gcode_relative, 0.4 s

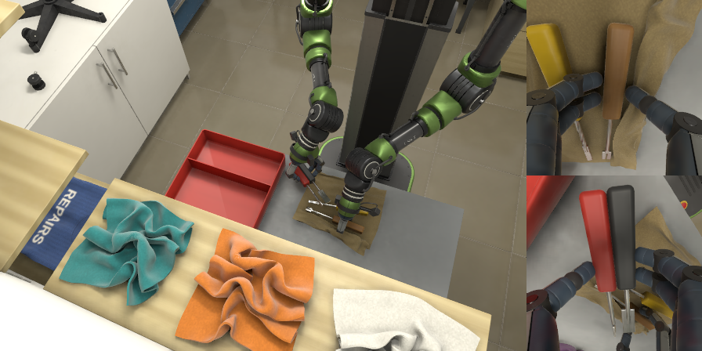R 374 -154 75, 9 7 -99, -77 64 -2, 38, tips 0 -27 145, 12 28 146, -12 28 146. L 462 8 25, 5 0 -100, 100 -5 5, 23, tips 0 20 144, 12 -20 147, -12 -20 146. Base. Camera 951 33 1183, -42 -24 -88, -38 92 -8

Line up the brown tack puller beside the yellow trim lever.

T1 G91 G1 X0.0 Y0.0 Z0.0 A0.0 B0.0 C0.0 S23.1
T2 G91 G1 X0.2 Y0.1 Z15.0 A0.1 B2.4 C2.1 S23.9
